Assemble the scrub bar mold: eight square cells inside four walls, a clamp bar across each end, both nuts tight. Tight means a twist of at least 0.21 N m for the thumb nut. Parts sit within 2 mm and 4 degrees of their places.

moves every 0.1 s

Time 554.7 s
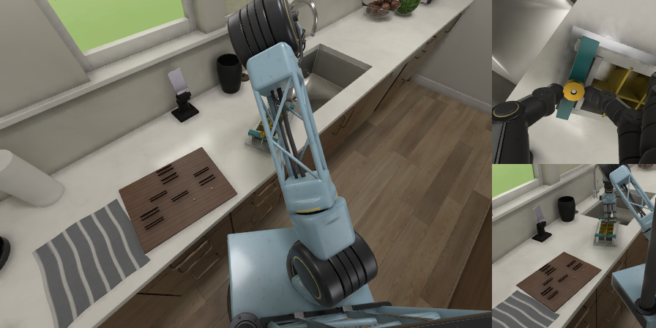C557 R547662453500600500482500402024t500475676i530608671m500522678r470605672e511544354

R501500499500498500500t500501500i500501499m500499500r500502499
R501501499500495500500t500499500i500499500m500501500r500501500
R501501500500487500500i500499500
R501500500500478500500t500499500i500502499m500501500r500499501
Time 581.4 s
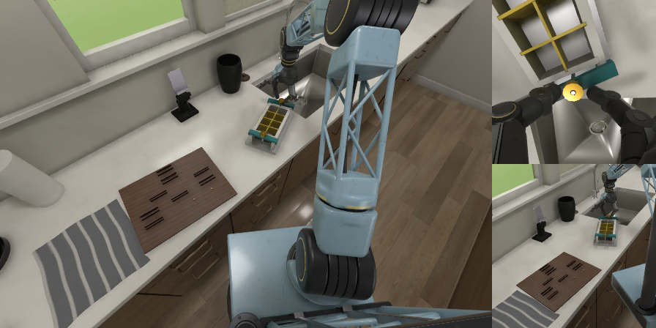C557 R548662453500600500431500572034t500471676i530624657m500528678r470623659e555535353

R500499500500450500500
R501500500500451500500
R500500500500451500500
R500500500500450500500
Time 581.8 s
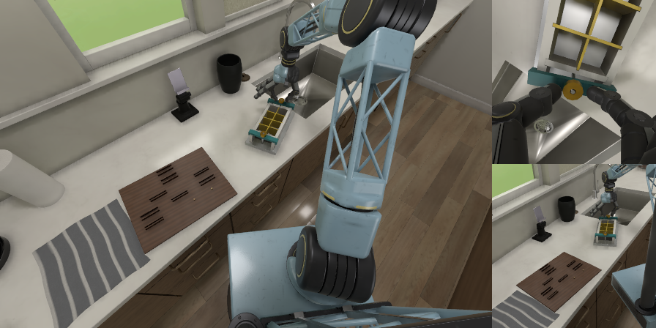C557 R548662453500600500401500510034t500471676i530624657m500528678r470623659e564536353

R500500500500450500500
R500500500500451500500
R501500500500451500500
R501500499501451500500
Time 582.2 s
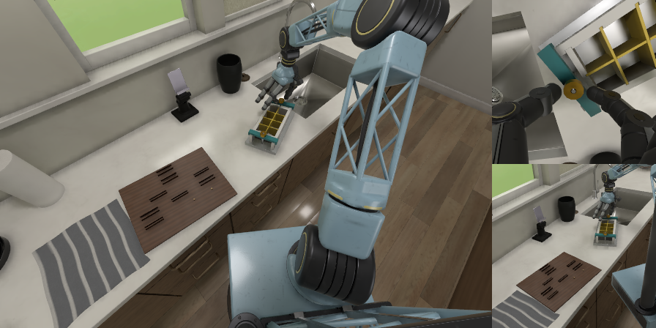C557 R548662453500600500418500443034t500471676i530624657m500528678r470623659e572539354

R500500500501450500500
R500500500500450500500
R500500500500451500500e523512503
R501500500500454500500
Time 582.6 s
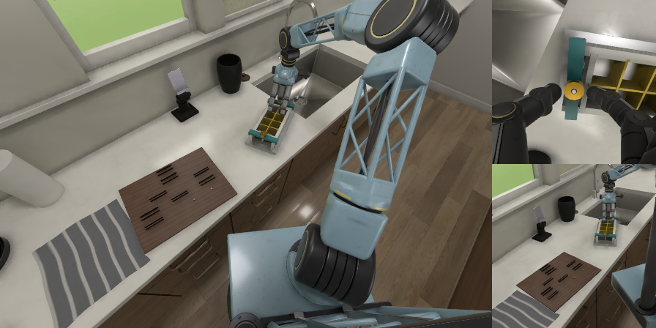C557 R548662453500600500474500403034t500471676i530624657m500528678r470623659e580542354

R501499500500470500500
R500500500500488500500
hold
hold
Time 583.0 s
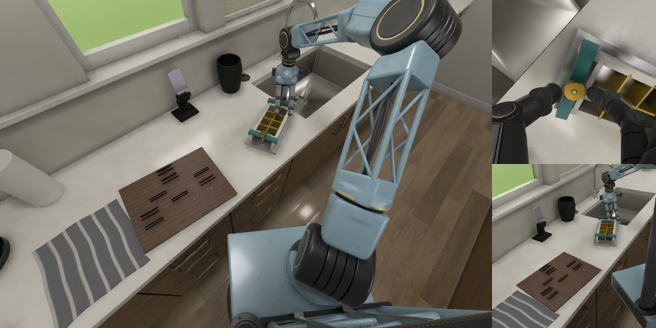C557 R548662453500600500493500400034t500471676i530624657m500528678r470623659e584544354

hold
R499500500500501500500t500503500m500496500r500502498
R500500500500502500500t500505500m500493500
R500499500500505500500m500495500
R500499500500509500500t500505500m500495500
